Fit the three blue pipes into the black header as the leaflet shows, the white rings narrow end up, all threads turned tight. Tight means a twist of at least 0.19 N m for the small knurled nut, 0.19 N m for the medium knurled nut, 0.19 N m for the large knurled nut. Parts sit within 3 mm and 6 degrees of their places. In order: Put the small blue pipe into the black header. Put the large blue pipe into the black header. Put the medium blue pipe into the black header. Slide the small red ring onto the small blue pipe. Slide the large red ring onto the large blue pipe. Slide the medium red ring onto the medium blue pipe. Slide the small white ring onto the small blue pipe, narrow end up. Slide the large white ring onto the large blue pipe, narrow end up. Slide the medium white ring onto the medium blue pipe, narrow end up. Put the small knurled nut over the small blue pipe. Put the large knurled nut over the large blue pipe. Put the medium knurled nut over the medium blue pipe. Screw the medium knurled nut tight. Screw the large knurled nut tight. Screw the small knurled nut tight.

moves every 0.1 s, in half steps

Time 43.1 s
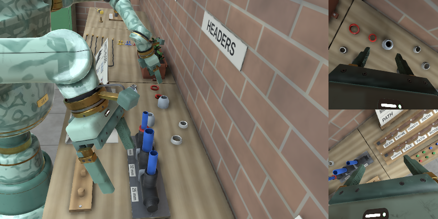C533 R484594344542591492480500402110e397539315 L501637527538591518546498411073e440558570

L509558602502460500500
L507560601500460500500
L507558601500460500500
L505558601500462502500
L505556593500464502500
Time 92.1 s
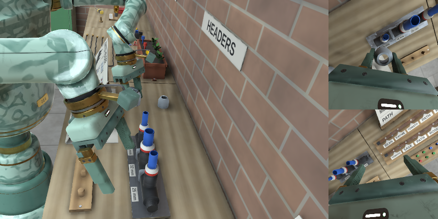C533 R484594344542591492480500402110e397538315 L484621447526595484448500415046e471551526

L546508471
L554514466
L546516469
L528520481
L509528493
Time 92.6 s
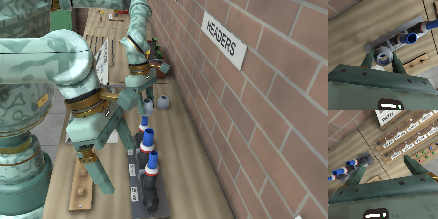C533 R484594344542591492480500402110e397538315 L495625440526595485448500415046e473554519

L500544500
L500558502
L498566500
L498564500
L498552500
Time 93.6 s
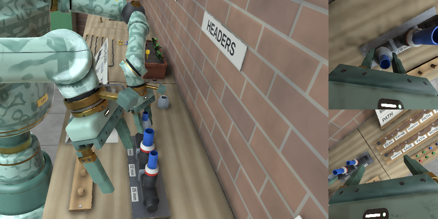C533 R484594344542590492480500402110e397538315 L495643441527595484448501415046e473566517

hold
hold
L498506498500500500519
hold
hold
hold
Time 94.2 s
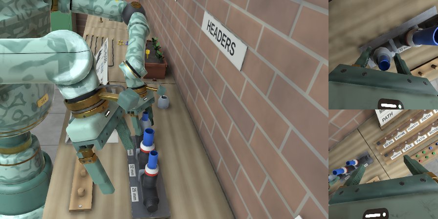C533 R484594344542591492480500402110e397538315 L495645440527595484448501415065e473567516

L498492502500500500521
L497466506500498500500
L495440509500492500500e503456512
L486426519500478500500
L477428528500468500500
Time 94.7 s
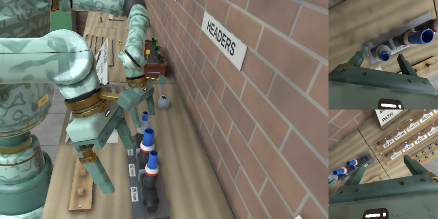C533 R484594344542591492480500402110e397538315 L494634442528595486454500411086e473559519

L474434535500464500500
L477442540502462500500
L484456549502460500500
L489470557502460500500
L494484568502462500500
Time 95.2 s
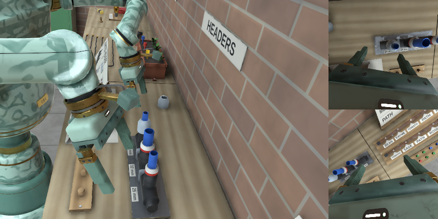C533 R484594344542591492480501402110e397538315 L489621454531595496487501401086e471551526

L499494576502462498500
L503502581502462498500
L503506583502462500500
L505508583500462500500
L505508583500462498500
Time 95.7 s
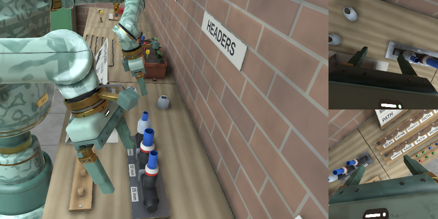C533 R484594344542591492480501402110e397538315 L489621474531595508521501402086e466551540

L505508583502462498500
L503508583502462500500
L503508581502462500500
L501510581502462498500e469500545
L499514578502464498500
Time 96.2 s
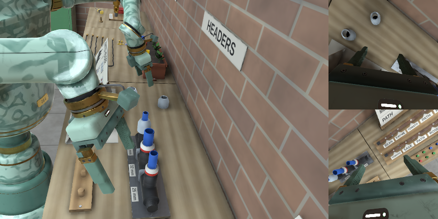C533 R484594344542591492480500402110e397538315 L490624496528594519553501415086e458553553

L495516576502464498500
L492522572502462500500
L490526569500462500500
L488530567500462498500
L485534565502462498500
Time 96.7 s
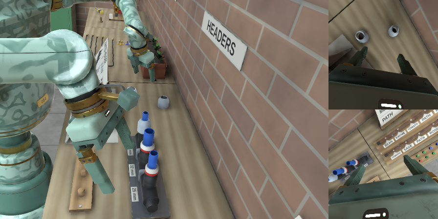C533 R484594344542591492480500402110e397538315 L488630515520594527578501438086e449556563

L479540560502462498500
L478544556500462498500
L474548553500462500500
L472550551502462500500
L470554549502462500500
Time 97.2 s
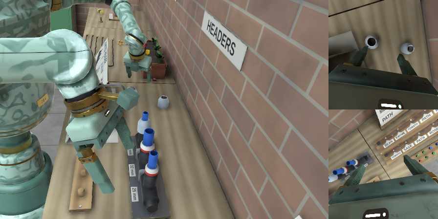C533 R484594344542591492480500402110e397538315 L482642530510594534595501469086e443562568

L469556545500464498500
L467556545500464498500
L469550541500468498500
L481532524500480500500
hold
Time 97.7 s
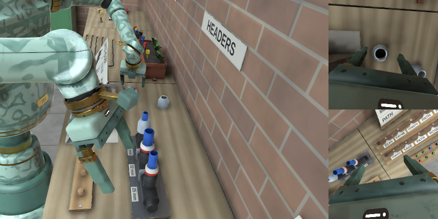C533 R484594344542591492480500402110e397538315 L475655540501593536600500497086e438566571

hold
L500498500500500500500
L500502500
L496518500e509502495
L494534497
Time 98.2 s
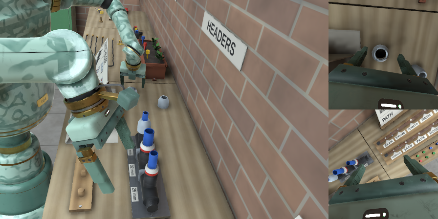C533 R484594344542591492480500402110e397538315 L475657540501593536600500497086e439567570

L494542497
L494544497
L496542500
L498536500
L500522500
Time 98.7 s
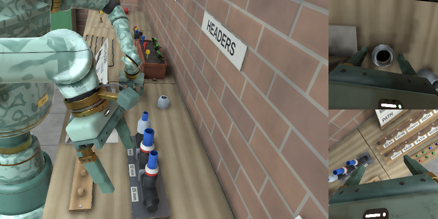C533 R484594344542591492480500402110e397539315 L474668540501593536600500497086e442571567

hold
hold
hold
L500498500500500500462
hold
hold
